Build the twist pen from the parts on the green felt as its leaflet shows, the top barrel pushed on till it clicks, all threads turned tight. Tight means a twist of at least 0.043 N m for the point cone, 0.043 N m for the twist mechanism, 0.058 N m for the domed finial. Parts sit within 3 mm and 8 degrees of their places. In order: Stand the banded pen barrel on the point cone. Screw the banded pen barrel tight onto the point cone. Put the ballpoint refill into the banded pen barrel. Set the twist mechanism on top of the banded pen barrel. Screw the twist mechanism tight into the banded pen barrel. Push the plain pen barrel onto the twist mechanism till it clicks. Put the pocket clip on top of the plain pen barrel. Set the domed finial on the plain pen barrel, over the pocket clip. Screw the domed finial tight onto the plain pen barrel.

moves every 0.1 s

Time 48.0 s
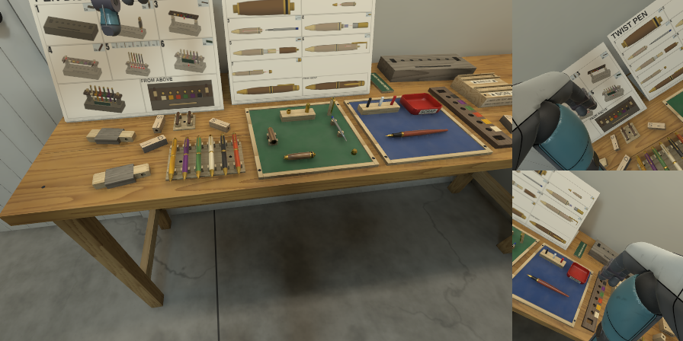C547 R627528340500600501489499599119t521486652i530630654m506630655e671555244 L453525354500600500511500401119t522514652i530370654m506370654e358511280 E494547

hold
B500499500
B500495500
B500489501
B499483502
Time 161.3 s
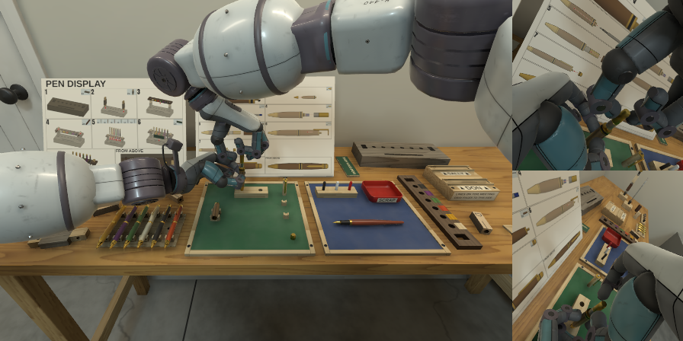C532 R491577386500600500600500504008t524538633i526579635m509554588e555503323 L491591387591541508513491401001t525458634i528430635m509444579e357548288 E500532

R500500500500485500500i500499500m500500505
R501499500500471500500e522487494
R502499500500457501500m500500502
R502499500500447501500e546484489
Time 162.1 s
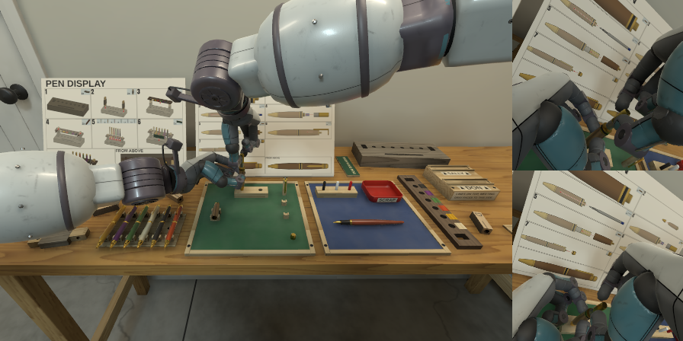C532 R492577386502600499527500596007t524539633i526578635m509554593e584497317 L491591387591541508513491401001t525458634i528430635m509444579e357548288 E500532

R501500501500446502500
R501499501500449502500e546513486
R501501501500454502500e536511488
R500500501500459502500
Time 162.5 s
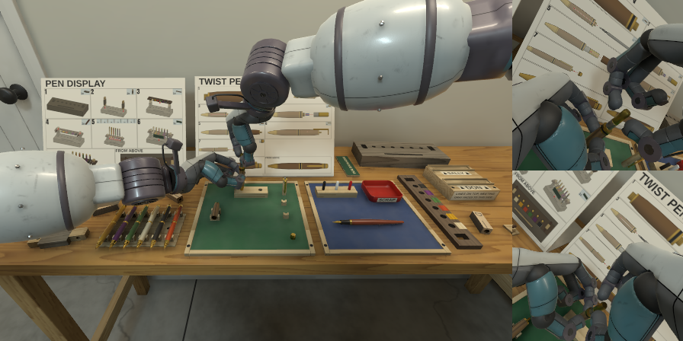C532 R492577386502600500460500592007t524539633i526578635m509554593e602501312 L491591387591541508513491401001t525458634i528430635m509444579e357548288 E500532

R500500501499462502500
R500501501499463502500
R500500502499464502500
R499500501499465501500e507551509 Le500500500
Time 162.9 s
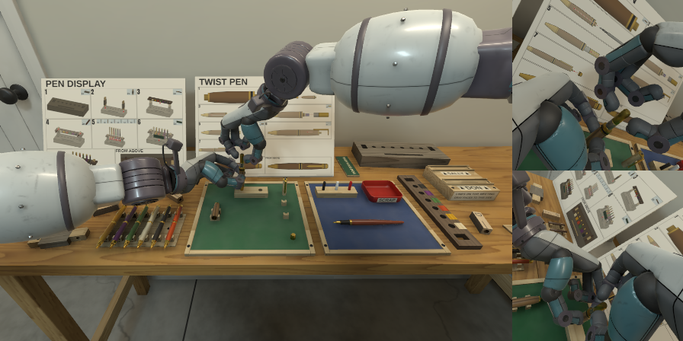C532 R492577387501600501421500561007t524539633i526578635m509554593e609512312 L491591387591541508513491401001t525458634i528430635m509444579e357548288 E500532

R499500501499464501500e501566513
R499502500499461501500e489574517
R499502501499458501500e476570518
R498501500498458500500e464560518
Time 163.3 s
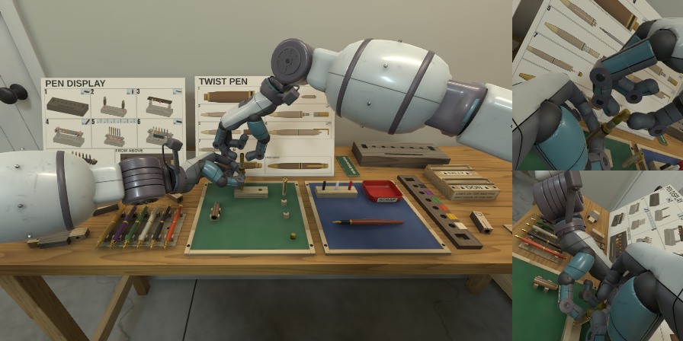C532 R491577387500600501401499511007t524539633i526578635m509554593e605538317 L491591387591541508513491401001t525458634i528430635m509444579e356548288 E500532

R498501500498461500500
R498501499499471500500
R500500499499485499500
hold
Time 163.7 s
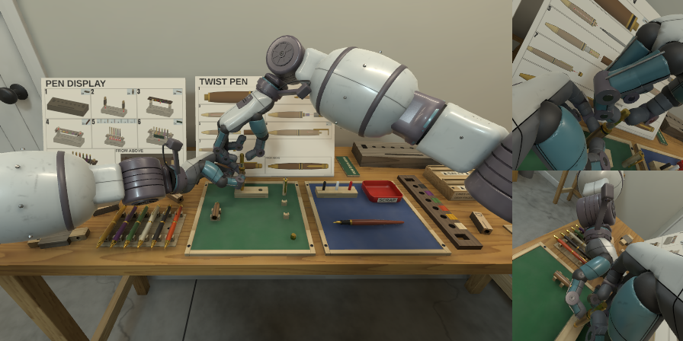C532 R491577387499600501402499478007t524539633i526578635m509554593e595548322 L491591387591541508513491401001t525458634i528430635m509444579e357548288 E500532

hold
R500500500500500500500
R499500500
Rt500501500i500499500 Li504520485
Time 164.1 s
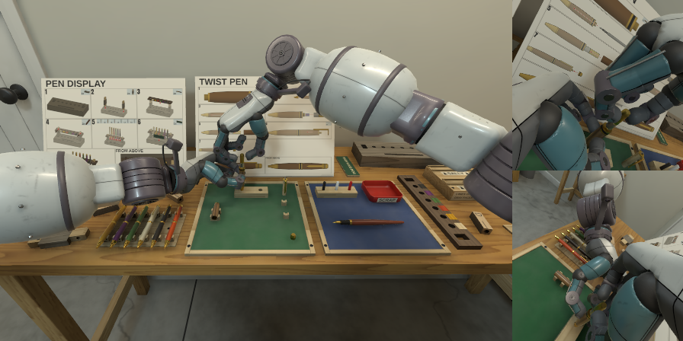C532 R491577387500600500402500478007t524539633i526578635m509554593e594547322 L491591387591541508513491401001t525458634i528430635m509444579e357548288 E500532

R500500500t500505500i500495501
R501500500
Ri501495500
Rt500503500i501494500
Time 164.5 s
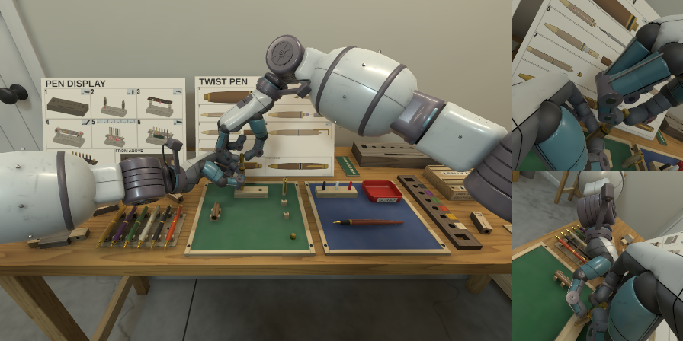C532 R491577387500600500402500478000t524543634i527573636m509554593e594547322 L491591388591541508513491401001t525458634i527429635m509444579e357548288 E500532

Rt500503500i501494500
Rt500499500i500499500
Rt500502498i500497498m500500499
Rt501505496i501495496m500500496
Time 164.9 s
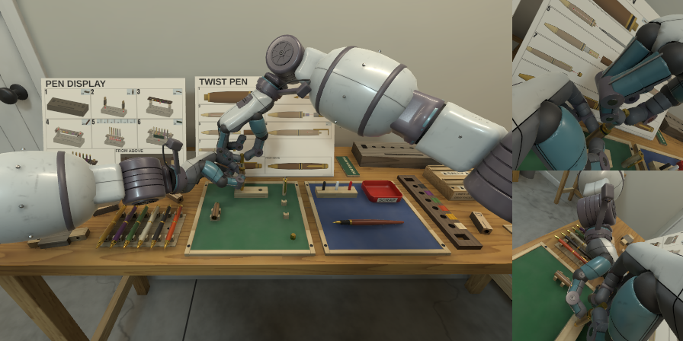C532 R491577387500600500402500478000t524544633i527570636m509554592e594547322 L491591388591541508513491401001t525458634i527429635m509444579e357548288 E500532

Rt501508496i501492495
Rm500500496
Rt500505498i501494497m500500496
Rt500504499i501495498m500500496
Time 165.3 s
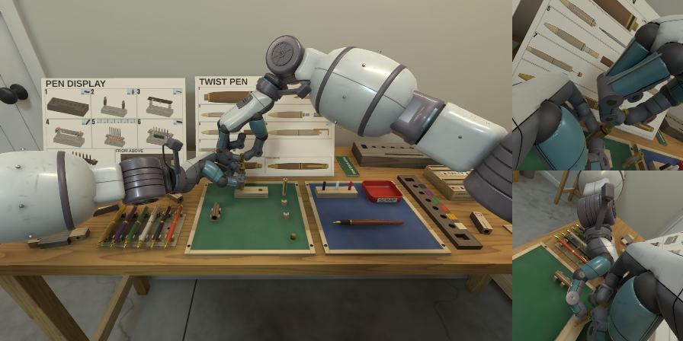C532 R491577387500600500402500478000t524544633i527570636m509554586e594548322 L491591388591541508513491401001t525458634i527429635m509444579e357548288 E500532

Rm500500496
Rm500500496
Rm500500496
R500500500500502500500
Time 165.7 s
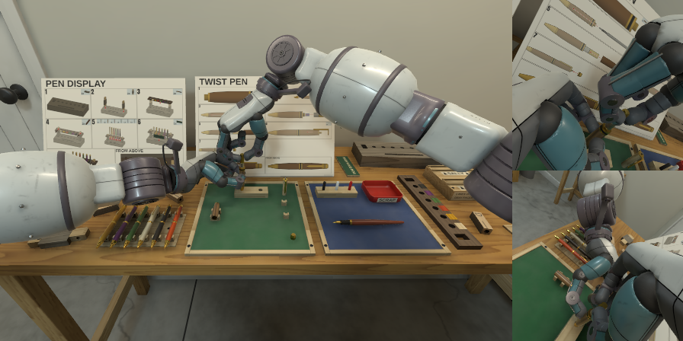C532 R491577387500600500402500478000t524544633i527570636m509554582e594548322 L491591388591541508513491401001t525458634i527429635m509444579e357548288 E500532

R500500500500514500500m500501497
R501500500500527499500e525494490
R502499500500537500500e534483486
R502500499500541500500t501505498i501494497
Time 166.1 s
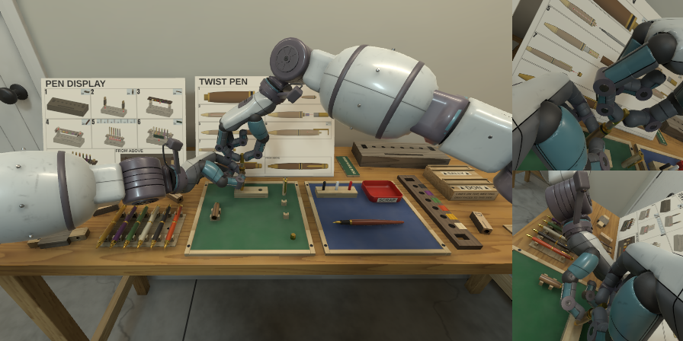C532 R492577387500600499401501516000t524544633i527570636m509555579e602545319 L491591388591541508513491401001t525458634i527429635m509444579e357548288 E500532

R501500499501542500500t501507497i501492496
R501500499501541500500t501508496i501491495
R500499499501540501500t501509496i502491495e515473491
R501499499501540501500i502490494
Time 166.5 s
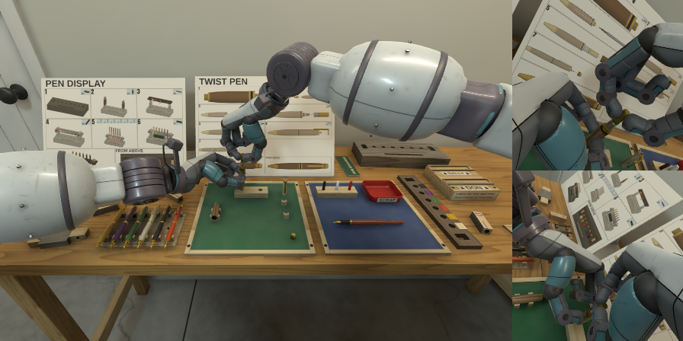C532 R492577387500600499425500566000t524544633i527570636m509555579e610536315 L491591387591541508513491401001t525458634i527429635m509444579e357548288 E500532

R501499499501541500500e498473499
R501499499501542499500
R500499499501544499500e482480507
R499499498501548499500
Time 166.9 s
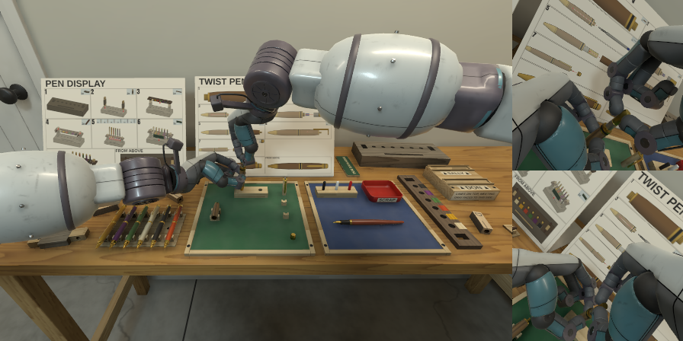C532 R492577387500600499466500594000t524544633i527570636m509555579e607528316 L492591387591541508513491401001t525458634i527429635m509444579e357548288 E500532

R499499498501551499500e462482515
R499499498500555499500
R499499498500558499500e446486518
R498499498500559498500e438477516
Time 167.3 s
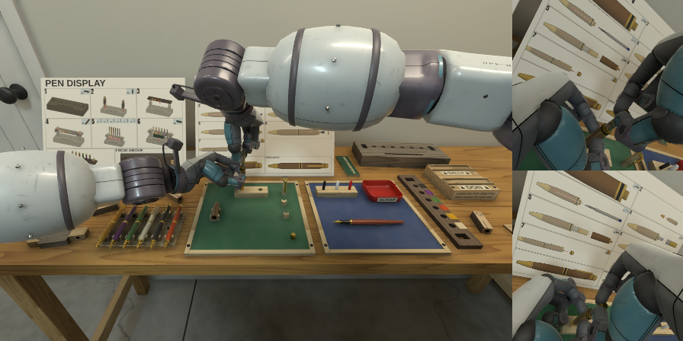C532 R492577386498600500548501588000t524545633i527570636m509555579e591523322 L492591387591541508513491401001t525458634i527429635m509444579e357548288 E500532

R497500498500559497500e433455508
R497499497500559498500e429446502
R498499498500556498500e433454498
R499498499499548498500e443472498
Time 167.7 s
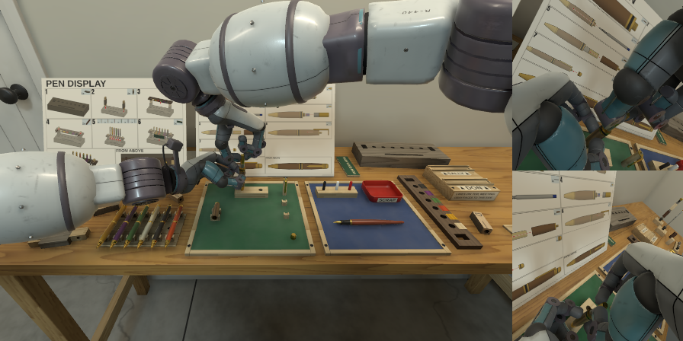C532 R492578386499600501596501529000t524545633i527570636m509555579e567506324 L492591387591540508513491401001t525458634i527429635m509444579e357548288 E500532

R499498500499537499500e457481497
R499499499500520499500 Lt505481491i505520486
R499498499500507499500
hold
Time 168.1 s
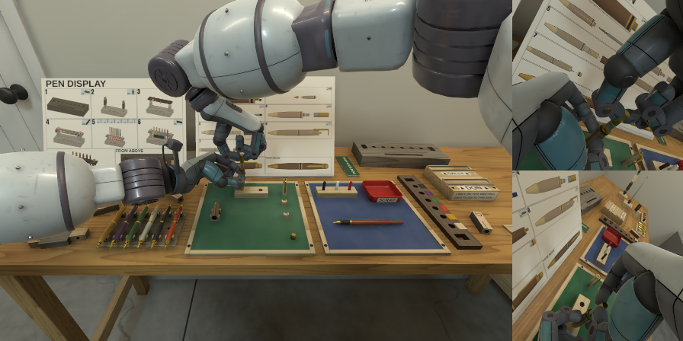C532 R492577386500600500600500503000t524545633i527570636m509555579e555501323 L491591387591540508513491401001t524458634i527429635m509444579e357548288 E500532

Rm500501500
Rt501505498i501494497
Rt500502499i500497498
R500499499t500499500i500500499m500499500
Ri500501500
Rt500499500
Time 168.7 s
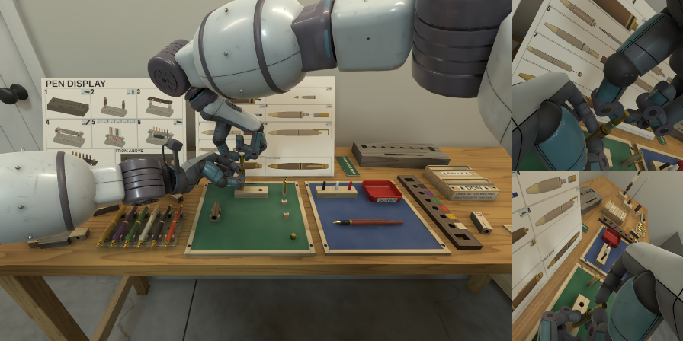C532 R492577386500600500600500504000t524543633i527571636m509555579e555501323 L491591387591541508513491401001t524458634i527429635m509444579e357548288 E500532

Ri500501500
Rt500498500i500502500
Rt500494500i499507500m500500502
Rt500493500i499507499m500499507
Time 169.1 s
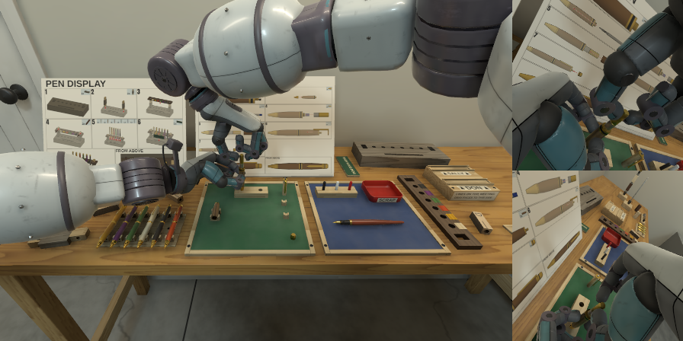C532 R492577385500600500600500504003t524541633i527574636m509555579e555501323 L491591387591541508513491401001t524458633i527429636m509444579e357548288 E500532

Rt500496500m500498509
Rt501500500i500501500m500499509
R500500500500490500500t500501500m500501507
R501500500500477500500t500501500e517489495
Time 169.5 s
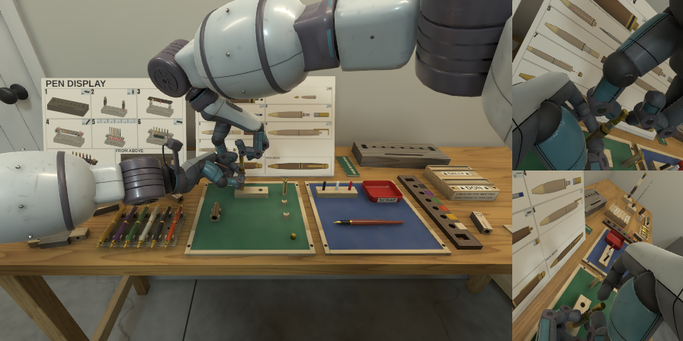C532 R492577386500600500599500512008t524538633i526578635m509554591e556501323 L491591387591540508513491401001t524458633i527429635m509444579e357548288 E500532

R501499500500462500500
R502499500500450501500e542484490
R501499500500443501500
R502499500500441501500m500500501e559492486
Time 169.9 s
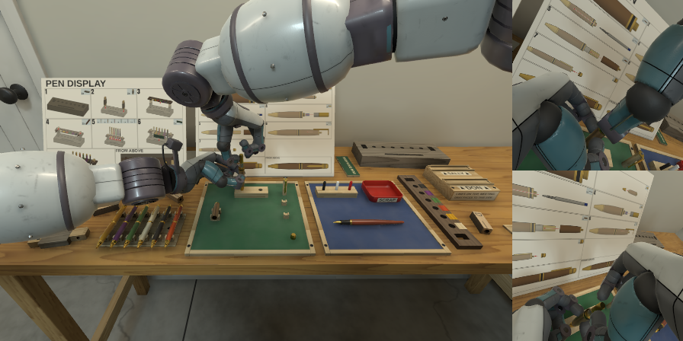C532 R492577386501600499576500565008t524538633i526578635m509555592e571496319 L491591387591541508513491401001t524458633i527429636m509444579e357548288 E500532

R501499500500441501500
R501499500500442501500e563508485
R500501500500444501500e559515486
R500500501500447502500e550514486
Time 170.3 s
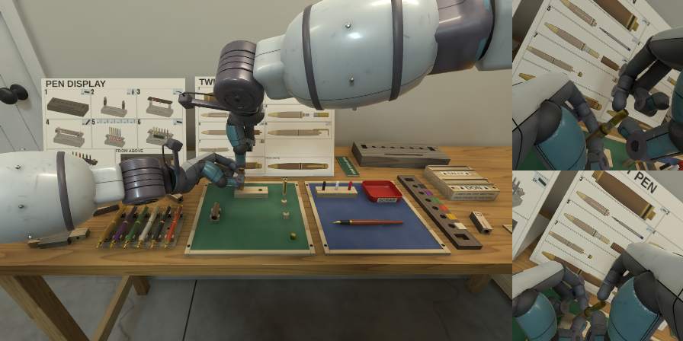C532 R492577386502600500497500600008t524538633i526578635m509555593e593497314 L491591388591541508513491401001t524458633i527429636m509444579e357548288 E500532

R500500501499452502500e540514488
R500499501499457502500
R500500501499461502500e524521496
R500500501499463502500
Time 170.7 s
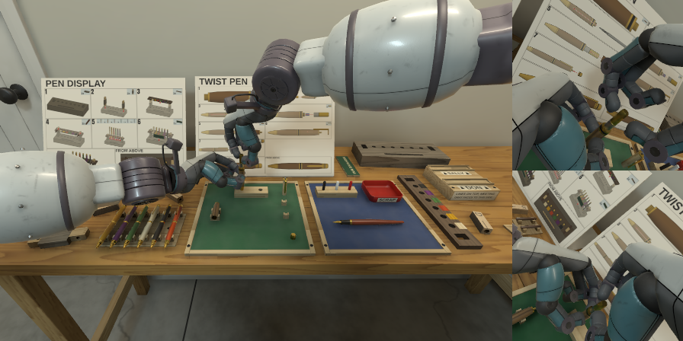C532 R492577386502600500447501585008t524538633i526578635m509555593e605503311 L491591387591541508513491401001t524458633i527429636m509444579e357548288 E500532

R500500501500464502500
R499501501499465502500e511548508
R499501501499465501500e505562512
R499501501498462501500e494571516
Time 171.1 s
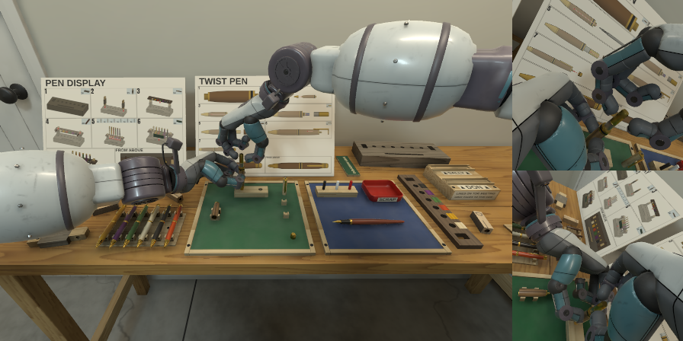C532 R492577386501600501410500545008t524538633i526578635m509555593e610520313 L491591387591541508513491401001t524458633i527429636m509444579e357548288 E500532

R498500501499459501500e481572518
R499501500499458501500e469568519
R499502499499460500500e464550517
R499501499498465500500
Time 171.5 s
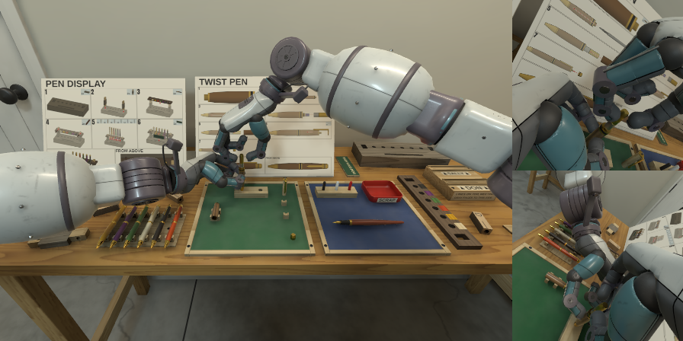C532 R491577386499600501400499490008t524538633i526578635m509555593e600545320 L491591387591541508513491401001t524458633i527429635m509444579e357548288 E500532

R499501499498479499500
R499500500499492499500
R500499500
hold
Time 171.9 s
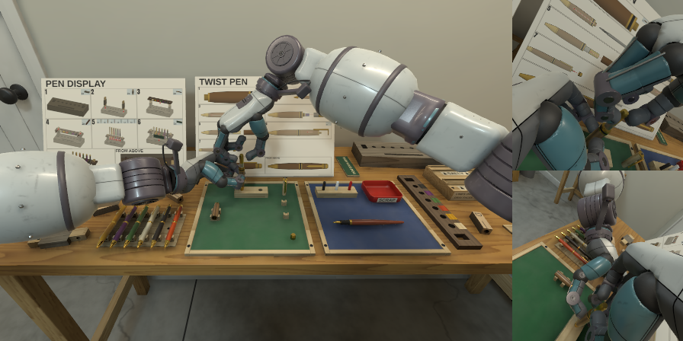C532 R491577387500600501402500478008t524538633i526578635m509555593e594547322 L491591388591541508513491401001t524458633i527429636m509444579e357548288 E500532

hold
Rt500503500i501496500
R499500501t500505500i501495500
R499500502i501495500
Rt500503500i500495500
